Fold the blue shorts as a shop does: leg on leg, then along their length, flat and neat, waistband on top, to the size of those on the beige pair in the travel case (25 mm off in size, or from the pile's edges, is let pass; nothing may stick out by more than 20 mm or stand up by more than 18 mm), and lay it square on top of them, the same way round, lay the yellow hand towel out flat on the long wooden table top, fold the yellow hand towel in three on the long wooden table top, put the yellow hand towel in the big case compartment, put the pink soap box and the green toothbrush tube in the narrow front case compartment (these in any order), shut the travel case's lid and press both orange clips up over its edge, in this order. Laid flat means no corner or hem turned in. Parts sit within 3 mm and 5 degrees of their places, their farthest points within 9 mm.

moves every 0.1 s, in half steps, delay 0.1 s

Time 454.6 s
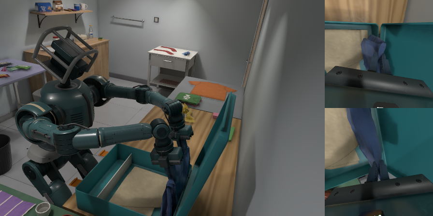C527 R529660422531594490590467470008e438615414 L544659466531594489581468451008e492623536

R478536513498500496500 L480536514499500497500
R467528515498500496500 L467530515499500497500
R460524515499500497500 L459524517499500497500
R458522514 L456522518
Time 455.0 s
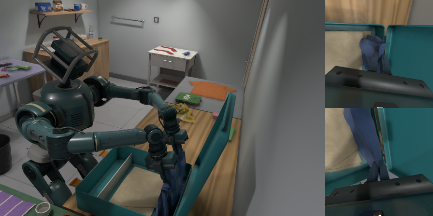C527 R524668425534593488589464471008e435616409 L539667469534593489580465451008e496628544

R457520516 L456522518
R457518516 L457520516
R456520515 L456520515501500503500
R458522514501500503500 L457520513
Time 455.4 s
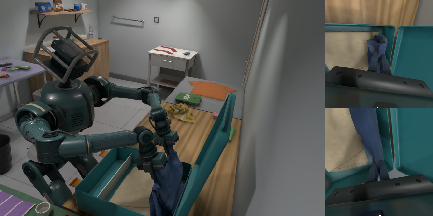C527 R516671428534593489589464471008e429617404 L531671472535593489580465451008e499630551

R466518510 L465518511501500503500
R474514508 L476512509501500503500
L487506506
L495502501
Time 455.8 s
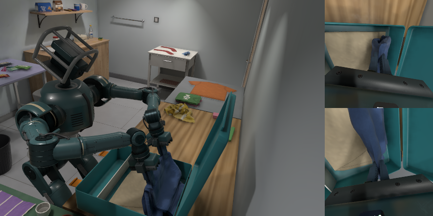C527 R509675430533594489589465471008e425618401 L524674474533594489580466451008e500632554

R500500500
L500500500
hold
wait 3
R496500510501500503500 L496500510
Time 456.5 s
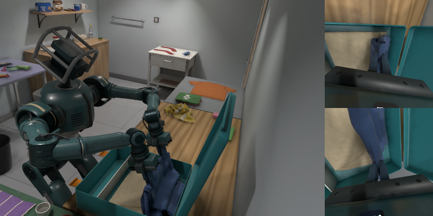C527 R508676430533594489589465471008e424618401 L523675474533594489581466451008e500633555

R492500521 L492502521501500503500
R486502531 L486504531
R480506532501500503500 L480508532501500503500
R472512527 L472512527501500503500
